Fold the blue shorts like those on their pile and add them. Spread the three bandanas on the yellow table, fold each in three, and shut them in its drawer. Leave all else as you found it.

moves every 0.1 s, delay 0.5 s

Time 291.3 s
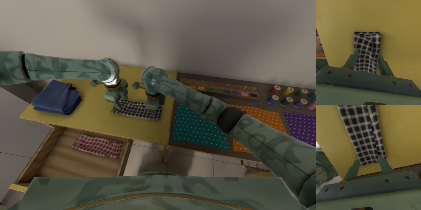C558 R498626322500600500521500598056e561587290 L457627332500600501535499594056e400542298 E500558

R500500499500505500500 L498499500500505500500
R500499500500507500500 L498499500500507500500
R500499500500508500497 L498500500500507500497
R500500499500509500500 L497500500500508500500
R500500499500511500500 L497500499500510501500
R501500500500512500500 L497499499500511501500
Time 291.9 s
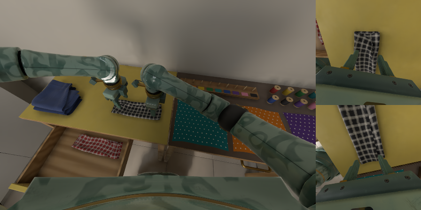C558 R498625322500600500523500597056e562586291 L457625332500600500536500593056e400540298 E500558

R501500500500513500500e500501499 L497499500500511500500
R501499500500514500500 L496500500500512500500
R500499499500514500497 L496500500500513500497
R501500500500515500500 L496500500500514500500
R501500500500516500500 L496499500500515500497
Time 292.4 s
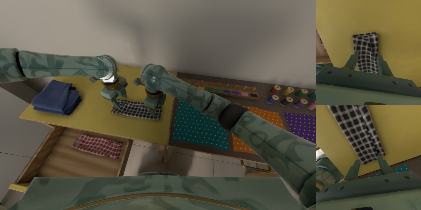C558 R498625322500600500538500592053e562585292 L456625332500600500549500587053e399541298 E500558

R502499500500517500500 L496499500500515500500
R502499500500517500500 L496500499500516500500
R502500500500517501500e501501499 L496501499500516500500
R502500500500518501496 L497500499500516500497
R502500500500518500500 L497499500500516500500
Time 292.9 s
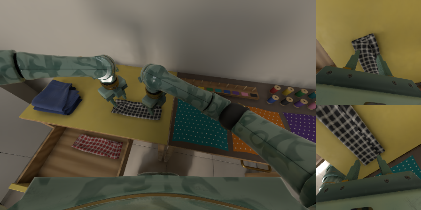C558 R498625322500600500561500579050e562585292 L454625332500600500568500573050e397541297 E500558

R502500501500518500500 L496500500500516500500
R501500500500517500500 L496500499500516501500
R502500500500517500500 L496500499500516501500
R502500500500517500500 L497500499500515500500
R502500500500516501497e502502498 L497501499500514499497
